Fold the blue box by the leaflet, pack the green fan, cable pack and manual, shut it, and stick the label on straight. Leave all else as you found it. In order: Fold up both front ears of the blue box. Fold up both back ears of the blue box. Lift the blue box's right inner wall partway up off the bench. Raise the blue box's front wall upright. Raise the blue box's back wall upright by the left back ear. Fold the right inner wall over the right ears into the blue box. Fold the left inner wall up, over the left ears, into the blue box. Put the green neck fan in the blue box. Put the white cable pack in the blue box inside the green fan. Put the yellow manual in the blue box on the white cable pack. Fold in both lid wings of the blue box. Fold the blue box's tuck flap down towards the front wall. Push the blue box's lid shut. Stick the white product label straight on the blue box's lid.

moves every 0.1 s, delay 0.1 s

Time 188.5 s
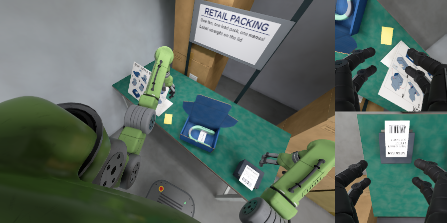C555 R629662279500600499425500567080t518452647i518548647m482547647r482452647e569618234 L496640382500600500400500503054t518535647i518465646m482465647r482535647e475597309

hold
hold
hold
hold
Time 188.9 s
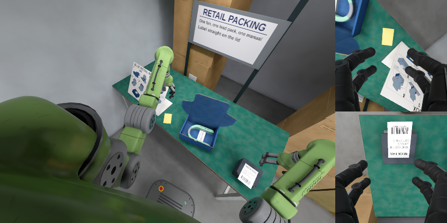C554 R628662280500600500425500567080t518452647i518548647m482547647r482452647e568619236 L495639383499600501400499503054t518535647i518465646m482465647r482535647e474597312

R499501499 L498502498
R499507497e500509500 L499507497e500509501
R500516497e501517501 L500515497e501517501
R500525498e501523501 L500523498e501523501
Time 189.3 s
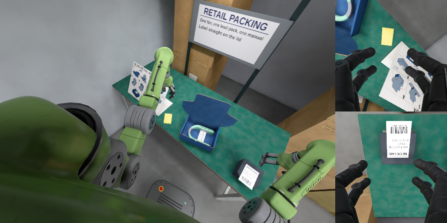C554 R629662280500600500425500567080t518452647i518548647m482547647r482452647e569619235 L495640383500600500400500503054t518535647i518465646m482465647r482535647e474598311

R500527500e501524501 L500526500e501525501
R499527500e500525500 L499527500e500526501
R499523500e500524501 L499523500e500524501
R499521499e501523501 L499522499e500523501
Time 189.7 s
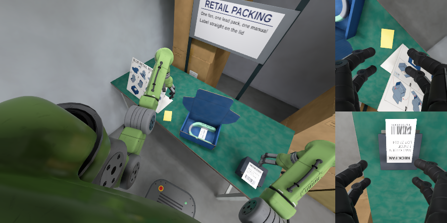C554 R629664280500600500425500567080t518452647i518548647m482547647r482452647e568618235 L495641383500600500400500503054t518535647i518465646m482465647r482535647e474597311

R499520499e501523501 L499521498e501522501
R499517499e501521501 L499517498e501520502
R500510499e501514501 L500509499e501512502
hold
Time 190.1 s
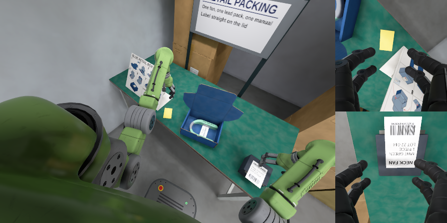C554 R629663280500600500425500567080t518452647i518548647m482547647r482452647e569619235 L495640383500600500400500503054t518535647i518465646m482465647r482535647e474598311

hold
hold
hold
L499500499
Lt500507501i500493502m500493501r500507502
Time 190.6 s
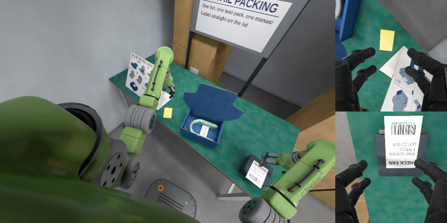C554 R629663280500600500425500567080t518452647i518548647m482547647r482452647e569619235 L495639383500600500400500503054t518535647i518465646m482465647r482535647e474597311

Lt500517503i500485503m500485502r500517503
Lt500530501i500470501m500470501r500532501
Lt500529499i500471499m500471499r500532498
Lt500522497i500479498m500479498
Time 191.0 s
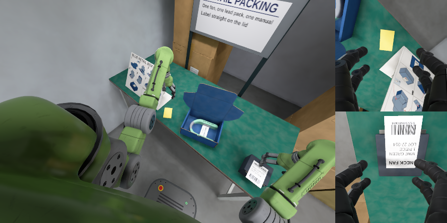C554 R629663280500600500425500567080t518452647i518548647m482547647r482452647e569619235 L495640383500600500400500503096t518557650i518445649m482445649r482557650e474598311

Lr500511498
Li500493499m500493499
Lt500501500i500495499m500495499
Lt500501500
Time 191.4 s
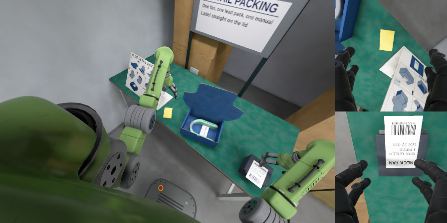C554 R629663280500600500425500567080t518452647i518548647m482547647r482452647e569619235 L495640383500600500400500503126t518573647i518430647m482430647r482574647e474598311

L500504499t500488500i500506500m500506500r500495500
L501511499500501500500i500511500m500512500r500489500
L502520499500502500500i500511500r500489500
L503526500500503500500t500494499i500510499m500510499r500490499
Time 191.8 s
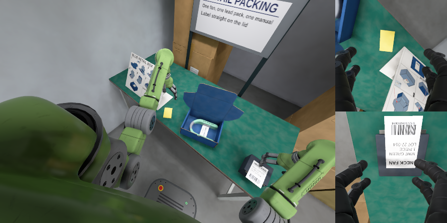C554 R629663280500600500425500567080t518452647i518548647m482547647r482452647e569619235 L496643383500600500400499504112t518562647i518435647m482435647r482566647e474599311

L504532500500503500500t500495499i500510499m500511499r500490499
L505534501500503499500t500495500i500511500m500511500r500490500
L505535501500503499500t500495500i500512500m500512500r500489500
L504534501500503500500t500493500i500512498m500513496r500488499
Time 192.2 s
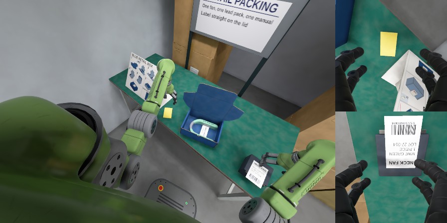C554 R629663280500600500425500567080t518452647i518548647m482547647r482452647e569619235 L497654383500600500400500508096t518557647i518445646m482446646r482555647e475606311

L503535501t500493500i500512494m500512493r500489496
L503535502501502499500t500492500i500507496m500506497r500489492
L502536502t500492499i500505494m500504495r500494494
L502535503501501500500t500491495r500497495
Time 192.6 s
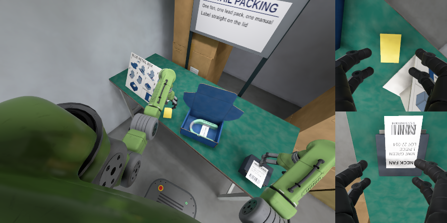C554 R629663280500600500425500567080t518452647i518548647m482547647r482452647e569619235 L499671384500600499401500512072t518548647i518460642m482460642r482540642e475612312

L501534504t500493494i500501499m500501499r500500499
L500533504t500493501i500512497m500511497r500488497
L500530504t500500499i500500499m500499500r500500499
L500523503t500497498i500503499m500503499r500496499
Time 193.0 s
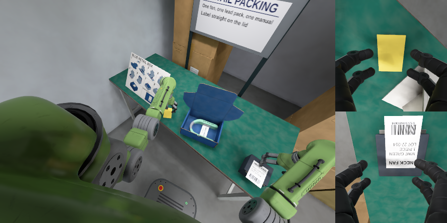C554 R629663280500600500425500567080t518452647i518548647m482547647r482452647e569619235 L500686386500600499401500512056t518538644i518466639m482466639r482534638e476617313

L500514502t500489495i500510497m500511497r500490497
L499506500t500499497i500498500m500499500r500502501
Lt500503498i500495501m500495501r500506501
hold
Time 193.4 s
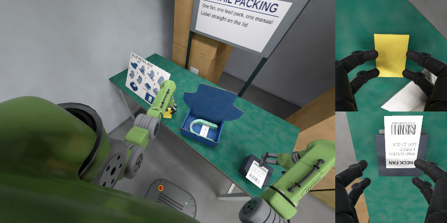C554 R629663280500600500425500567080t518452647i518548647m482547647r482452647e569619235 L500691387500600500401500512044t518532640i518471637m482472637r482528637e477618315

Lt500503499
Li500498500m500498500r500502500
L500500499
hold
L500499499
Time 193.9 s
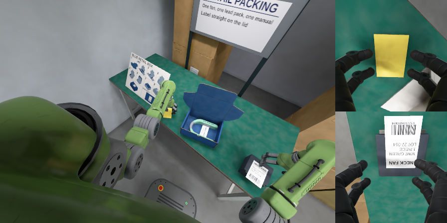C554 R629663280500600500425500567080t518452647i518548647m482547647r482452647e569619235 L500691387500600500401500512060t518538639i518462639m482462639r482538638e476618315

hold
hold
hold
L500507499
L499513499
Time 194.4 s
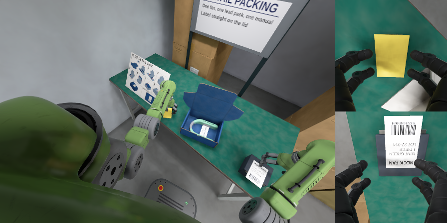C554 R629663280500600500425500567080t518452647i518548647m482547647r482452647e569619235 L500691387500600500401500512060t518538639i518462639m482462639r482538638e477618315

L499514499
L499509500
hold
L499503499
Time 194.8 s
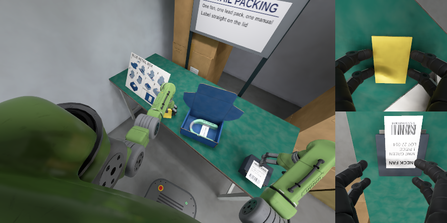C554 R629663280500600500425500567080t518452647i518548647m482547647r482452647e569619235 L500696388500600500401500512060t518538638i518462639m482463639r482538638e477619315

Lm500499500
hold
Lt500498498i500502496m500502496r500497496
Lt500495493i500505493m500505493r500495493
Lt500495494
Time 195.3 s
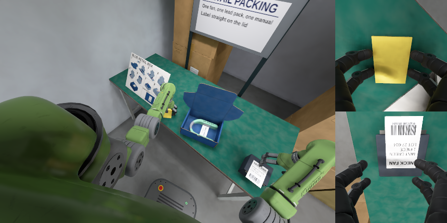C554 R629663280500600500425500567080t518452647i518548647m482547647r482452647e569619236 L500696388500600500401500512060t518538638i518462638m482462638r482538638e477619316

Li500503496m500502498r500500499
Lt500500504i500503501m500503501r500497501
Lr500496501
Lt500499502i500504500m500504499r500495498
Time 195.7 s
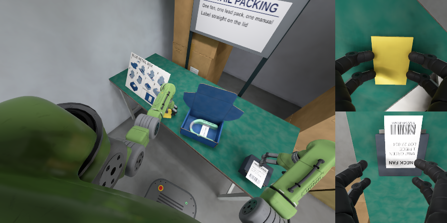C554 R629663280500600500425500567080t518452647i518548647m482547647r482452647e569619235 L500697388500600500401500512052t518534633i518466632m482466633r482535633e477619315

L500502498
Lr500496498
L499503498
L499503498
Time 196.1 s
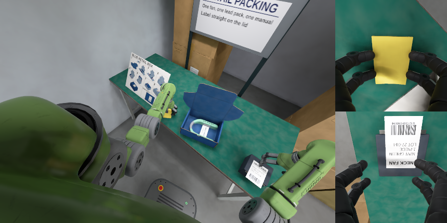C554 R629663280500600500425500567080t518452647i518548647m482547647r482452647e569619236 L500696388500600500401500512052t518535635i518467633m482467633r482534633e477619316

hold
hold
L499504498
hold
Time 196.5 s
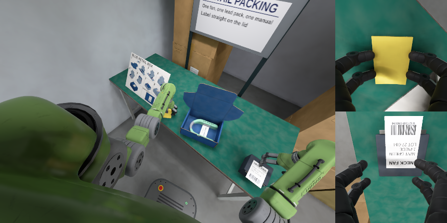C554 R629663280500600500425500567080t518452647i518548647m482547647r482452647e569619236 L500696388500600500401500512052t518535635i518467633m482466633r482534633e477619316

hold
L500500498e499504499
L500497497
L500494497
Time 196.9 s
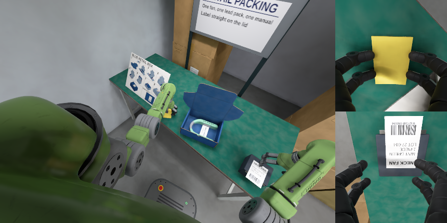C554 R629663280500600500425500567080t518452647i518548647m482547647r482452647e569619236 L500696388499600500401499512052t518535635i518466633m482466633r482534633e477619316

L500491497t500498500
L500489497i500502499
L500489497m500502500
L501488498r500498500
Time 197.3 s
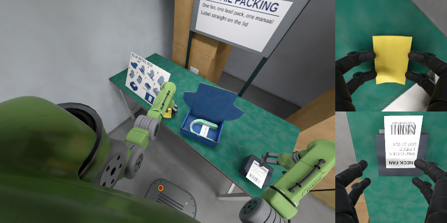C554 R629662280500600500425500567080t518452647i518548647m482547647r482452647e569619235 L501693387500600500401500512050t518534635i518468633m482468633r482533633e477619314

L501489498
L500492498t500499499i500503498m500503498r500497498
Lt500499498m500502497
Lt500499496i500498500m500497500r500502500
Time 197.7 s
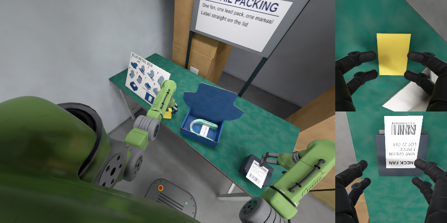C554 R629662280500600500425500567080t518452647i518548647m482547647r482452647e569619235 L501689386500600500401500512047t518533635i518470632m482470632r482531632e476618313

Li500497500m500497500r500503500
Lm500497500
L501499497
L506498492
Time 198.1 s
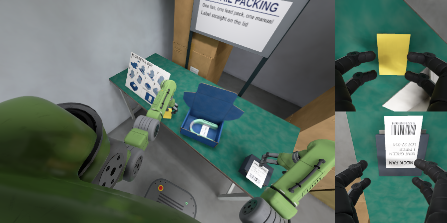C554 R629662280500600500425500567080t518452647i518548647m482547647r482452647e569619235 L501689386500600500401500512047t518531631i518468631m482468631r482532631e476618313

L510497489
L507498492
hold
hold
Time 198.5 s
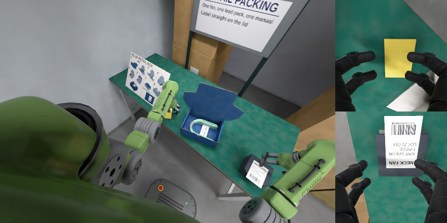C554 R629662280500600500425500567080t518452647i518548647m482547647r482452647e569619235 L504688383500600500401500512048t518531631i518468631m482468631r482532631e477619311

L499500499
hold
Lt500501501i500499501m500499501
Lt500504505i500494506m500494506r500507506
Lt500518514i500479515m500479515r500521515
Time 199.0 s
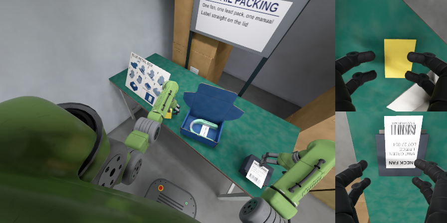C554 R629662280500600500425500567080t518452647i518548647m482547647r482452647e569619235 L504688383500600500401500512049t518532631i518467631m482468631r482532631e477619311

Lt500534515i500469515m500469515r500532515
Lt500535510i500466509m500466509r500534509
Lt500524503m500478503
Lr500510500
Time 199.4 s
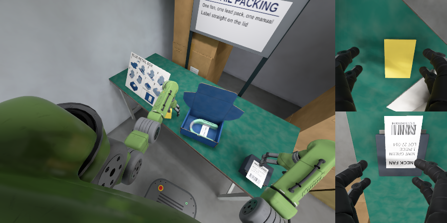C554 R629662280500600500425500567080t518452647i518548647m482547647r482452647e569619235 L504688383500600500401500512109t519562647i518437647m482438647r482563647e477619311

Lt500504499i500496500m500496500r500503500
Lt500502499i500499500m500499500
Lt500494499i500505500m500504500r500496500
L499500500t500488500i500511500m500510500r500490500
L498500501t500488500i500512500m500511500r500488500
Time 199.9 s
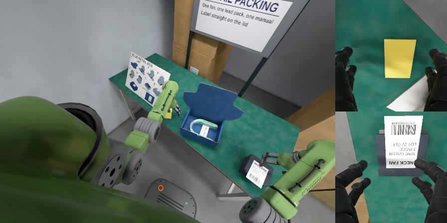C554 R629662280500600500425500567080t518452647i518548647m482547647r482452647e569619235 L504688383500600500401500512126t519573647i518426646m482426647r482574647e477619311

L497500501t500491500i500511500m500511500r500489500
Lt500494500i500511500m500511500r500489500
L498500501t500495500i500512500m500511500r500489500
L498500501t500495500i500511500m500511500r500489500
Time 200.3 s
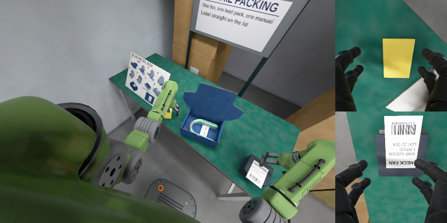C554 R629662280500600500425500567080t518452647i518548647m482547647r482452647e569619235 L503688383500600500401500512101t519559647i518442647m482441647r482559647e477619311

L497500501t500495500i500511500m500511500r500489500
L497500501t500493500i500505500m500504500r500496500
L497500502t500492500i500504500m500504500r500496500
L497501502i500501500m500500499r500499500
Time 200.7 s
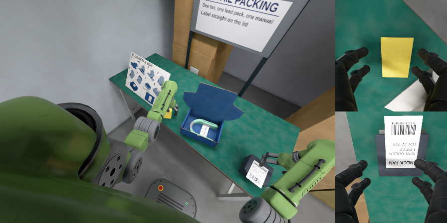C554 R629662280500600500425500567080t518452647i518548647m482547647r482452647e569619235 L502689384500600500401500512082t519552647i518454647m482453647r482547647e477619312

L497501501t500493500i500518498m500518498r500482498
L497501501t500501500i500501500m500502500r500498500
L497501502t500501500i500501500m500502500r500498500
L498501502t500499500i500492501m500494501r500507501
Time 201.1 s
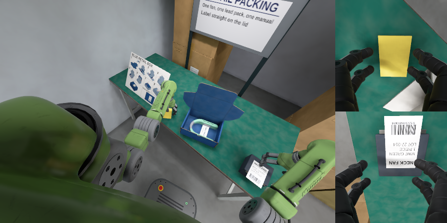C554 R629662280500600500425500567080t518452647i518548647m482547647r482452647e569619235 L501689385500600500401500512065t518545647i518464646m482462646r482537646e477619313

L498501501i500496500r500504500
L498501501m500498500
L498502501
L498501501
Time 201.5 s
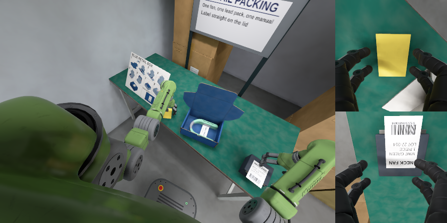C554 R629662280500600500425500567080t518452647i518548647m482547647r482452647e569619235 L501690386500600500401500512071t518544647i518457647m482457647r482544647e476618313

L498501500
L499501500
L500501499
L500501499
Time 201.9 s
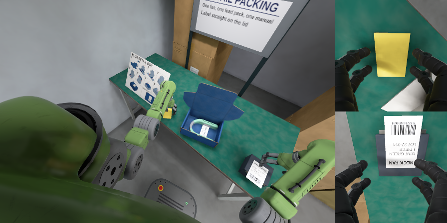C554 R629662280500600500425500567080t518452647i518548647m482547647r482452647e569619235 L500691387500600500401500512072t518544647i518456647m482456647r482544647e476619314

hold
hold
L499502499t500499500i500501500m500501500r500499500
L498504499t500497500i500505500m500505500r500496500
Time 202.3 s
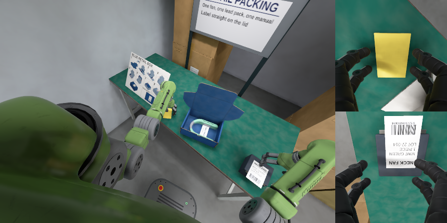C554 R629662280500600500425500567080t518452647i518548647m482547647r482452647e569619235 L500692387500600500401500512072t518544647i518456647m482456647r482544647e476619314

L499504499t500488499i500517498m500517498r500483498
L499503499t500497500i500504500m500504500r500496500
L500502499t500501500i500497500m500497500r500502500
Lt500506500i500492501m500492501r500507501
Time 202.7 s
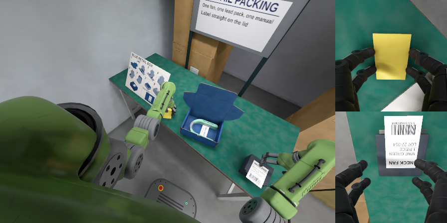C554 R629662280500600500425500567080t518452647i518548647m482547647r482452647e569619235 L500693387500600500401500512055t518536646i518466646m482466646r482535646e476619314

Li500493500m500492500r500507500
Lt500501500i500494500m500494500r500506500
Li500495500m500495500
Lm500496500r500504500
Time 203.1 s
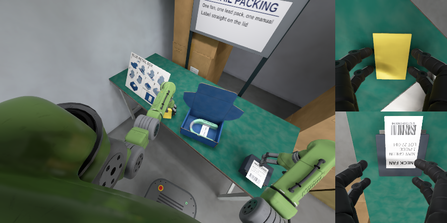C554 R629662280500600500425500567080t518452647i518548647m482547647r482452647e569619236 L500693387500600500401500512066t518542647i518460646m482459646r482540646e477619314

Lt500497500i500501500m500501500r500499500
Lt500495500i500505500m500505500r500495500
L499502498500499500500t500495500
Lt500495500
Li500505500m500505500r500495500
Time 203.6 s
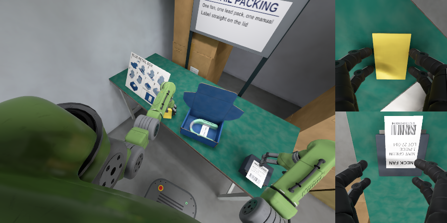C554 R629662280500600500425500567080t518452647i518548647m482547647r482452647e569619235 L500693387500600500401500511062t518537647i518459646m482460646r482541646e476619314

Lm500505500r500495500
hold
Li500505500r500495500
Lt500497500m500504500
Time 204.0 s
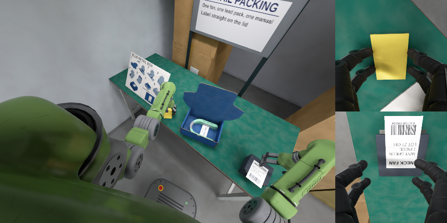C554 R629662280500600500425500567080t518452647i518548647m482547647r482452647e569619236 L500693387500600500401500511057t518535647i518461646m482464646r482538646e476619314

Lt500496500i500505500m500505500r500495500
Li500506500m500505500r500495500
Lt500496499m500506499
Lt500495499i500506499
Lt500496500i500504500m500504500
Lt500498500i500503500m500502500r500498500
Li500502500m500501500r500499500
Li500501500
Lm500501500r500501500
Lt500499499
hold
Lt500499500i500501500m500500501
Lm500501500r500499500
L499500499t500497500i500504500m500503500r500497500
L501499498
L503498496
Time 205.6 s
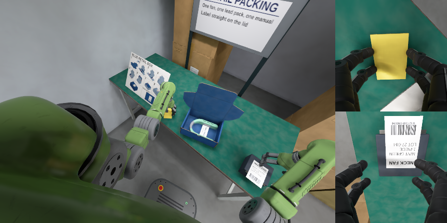C554 R629662280500600500425500567080t518452647i518548647m482547647r482452647e569619236 L500693387500600500401500511054t518533647i518463646m482466646r482536646e476619314

L505499494t500501500
L507499492m500501500
L508500491
L508500491m500499500
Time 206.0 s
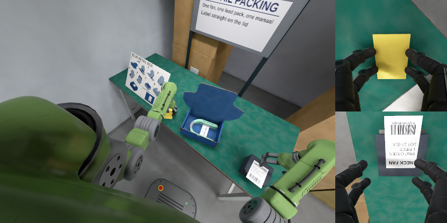C554 R629662280500600500425500567080t518452647i518548647m482547647r482452647e569619235 L502693385500600500401500511050t518532646i518466646m482468646r482534646e477619313

L506499492
L504497494
L502495497t500501500i500499500
L500492500
